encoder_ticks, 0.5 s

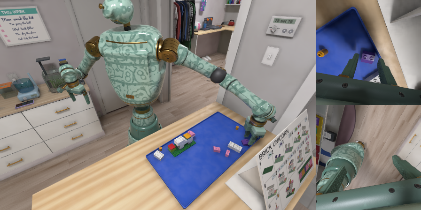R joints -8 48 5 145 161 165 145, 241 -336 148, -3 0 -100, 0 -100 0, 110. L joints -26 58 36 62 94 -94 87, 173 719 43, 1 1 -100, 98 22 1, 45. Torso joints 374. Base. Camera 826 427 686, -76 -27 -60, -32 95 -3
1958,2588,2107,3697,3879,3924,3695,110,1755,2706,2463,2751,3112,981,3037,45,374,0,0,2048

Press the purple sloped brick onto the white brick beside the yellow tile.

1958,2589,2107,3697,3879,3924,3695,110,1781,2696,2438,2728,3094,1004,3016,45,374,0,0,2048
